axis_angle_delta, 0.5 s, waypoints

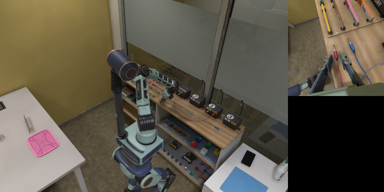R 493 260 27, 5 47 -88, 100 -8 2, 30. Base. Camera -691 -746 1351, 53 56 -63, 72 -69 -1

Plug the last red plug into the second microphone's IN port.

position: 0.0 0.0 0.0; gripper: 0.0
base: 0.0 0.0 0.0
